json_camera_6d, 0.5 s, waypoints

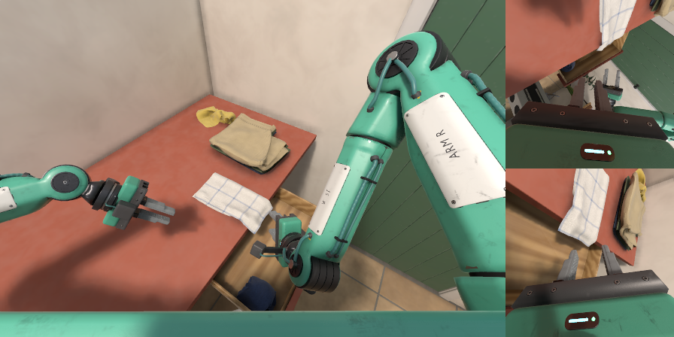R 59 155 576, -26 -16 95, -1 -99 -16, 43. L -218 119 515, 76 43 49, 55 -83 -12, 18. Base. Head 0 48. Camera 1445, 0 -67 -75
{"right": {"position": [0.059, 0.155, 0.576], "rotation": [-0.966, 0.051, -0.254, -0.009, -0.986, -0.164], "gripper": 0.043}, "left": {"position": [-0.218, 0.119, 0.515], "rotation": [-0.352, -0.357, 0.865, 0.546, -0.829, -0.120], "gripper": 0.018}, "base": [0.000, 0.000, 0.000], "head": [-0.002, 0.839]}

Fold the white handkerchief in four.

{"right": {"position": [0.079, 0.160, 0.596], "rotation": [-0.851, 0.309, -0.423, -0.193, -0.936, -0.296], "gripper": 0.050}, "left": {"position": [-0.217, 0.120, 0.516], "rotation": [-0.353, -0.357, 0.865, 0.546, -0.829, -0.120], "gripper": 0.018}, "base": [0.000, 0.000, 0.000], "head": [-0.003, 0.839]}
